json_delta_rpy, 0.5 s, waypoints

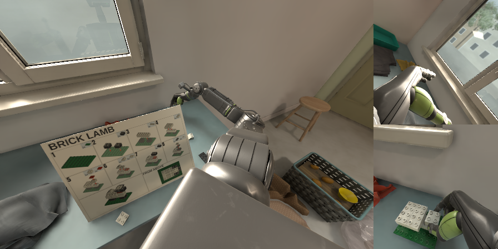R 455 -557 816, 27 48 -83, 87 -50 0, 13, tips 15 29 124, 15 68 125, 7 45 63, -10 42 56, -22 41 51. L 510 203 1087, 62 -77 -12, -78 -63 -2, 96, tips 15 12 123, 21 -106 124, 4 -106 125, -13 -107 122, -28 -104 102. Head -59 44. Camera 63 -72 1281, 37 -61 -70, -86 -52 0

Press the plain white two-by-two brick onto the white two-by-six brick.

{"right": {"position": {"x": 2.5, "y": 7.3, "z": -3.6}, "rotation": {"roll": -0.2, "pitch": 0.5, "yaw": 0.0}, "grip": 0.00, "thumb": {"thumb_x": 4.2, "thumb_y": 34.0, "thumb_z": -15.2}, "index": {"index_x": 5.5, "index_y": -34.3, "index_z": -15.2}, "middle": {"middle_x": 0.0, "middle_y": 0.0, "middle_z": -0.1}, "ring": {"ring_x": -0.1, "ring_y": -0.5, "ring_z": 0.5}, "little": {"little_x": 0.7, "little_y": -0.8, "little_z": 0.7}}, "left": {"position": {"x": 0.0, "y": -0.1, "z": 0.0}}}
